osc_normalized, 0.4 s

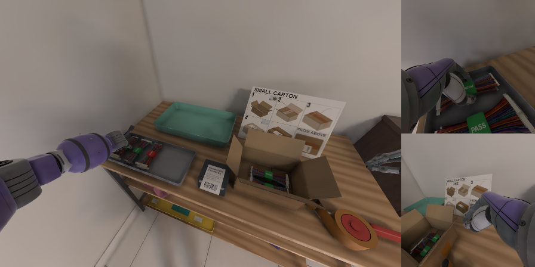R 477 -487 215, 14 74 -66, 99 -7 14, 0, tips 15 42 124, 22 51 126, 4 50 125, -12 51 122. L 587 498 22, 40 -4 -92, -21 -98 -5, 35, tips 15 -22 124, 24 -71 126, 6 -72 125, -10 -41 63. Base. Head 9 43. Camera 154 13 576, 73 11 -68, 15 -99 0

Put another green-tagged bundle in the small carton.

[0.000, 0.000, 0.000, 0.000, 0.000, 0.000, 1.00, 0.000, 0.000, 0.000, 0.000, 0.000, 0.000, 0.000, 0.000, 0.000, 0.000, 0.000, 0.000, 0.000, -0.026, 0.203, 0.000, 0.000, 0.000, 0.59, 0.000, -0.014, -0.008, -0.001, 0.024, -0.006, -0.002, 0.013, -0.001, 0.000, -0.001, -0.027, 0.000, 0.000, 0.000, 0.000, 0.000]
